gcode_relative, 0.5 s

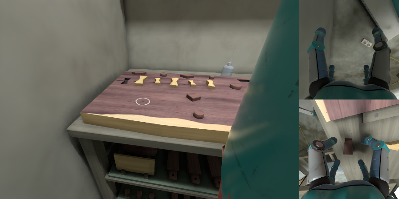R -174 -556 865, -1 1 -100, -47 -88 0, 77, tips 0 -45 123, 45 0 123, 0 45 123, -45 0 123. L 44 375 379, 0 0 -100, 0 -100 0, 126, tips 0 73 123, 73 0 123, 0 -73 123, -73 0 123. Base. Head -52 30. Camera 131 -71 1040, 53 -68 -50, -79 -61 0

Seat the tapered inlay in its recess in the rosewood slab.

T1 G91 G1 X-7.9 Y0.3 Z-20.0 A-0.2 B0.0 C-0.4 S77.0
